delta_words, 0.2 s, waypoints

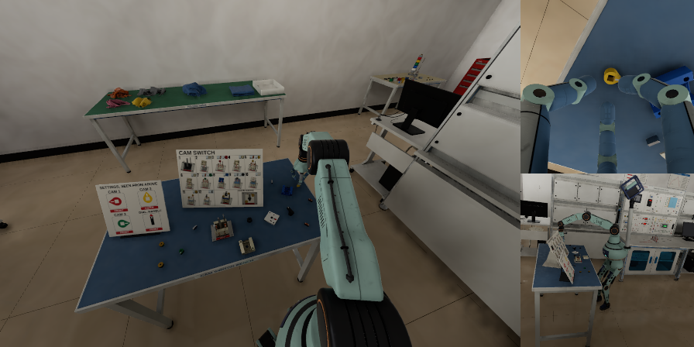R 226 703 713, 0 100 0, -94 0 -34, 28, tips 0 -22 147, 19 11 146, -19 11 147. Base. Camera 748, 0 68 74, 100 0 0

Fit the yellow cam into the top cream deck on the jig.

R down 15 near 5 tipaway 0 close 1t500500500i500500500m500500500 B500500500
